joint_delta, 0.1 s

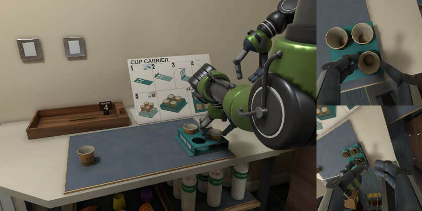R joints -4 2 116 44 -88 128, 498 -93 1065, 9 18 -98, -39 -90 -20, 26, tips 0 -22 146, 12 21 146, -12 21 146. L joints -15 -3 92 43 -78 66, 479 36 884, 37 -13 -92, -41 -91 -3, 44, tips 0 31 145, 12 -30 147, -12 -30 146. Torso joints 776. Base. Camera -83 502 1257, 85 -38 -36, -41 -91 -2

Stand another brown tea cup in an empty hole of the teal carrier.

R500500501500500500500t500500500i500500500m500500500 L531489580495447545514t500508500i500492500m500492501 B500500500
